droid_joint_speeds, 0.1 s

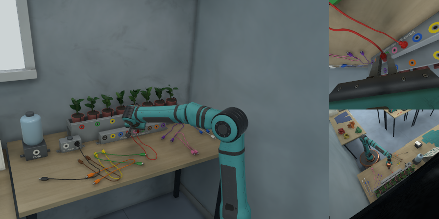R joints -12 6 102 -45 58 82, 788 20 109, 43 -52 -74, 76 65 -1, 16. Camera -440 917 910, 68 -61 -40, -65 -76 5

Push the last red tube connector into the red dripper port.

[-0.22, 0.18, -0.28, 0.21, -0.19, -0.52, 1.00]
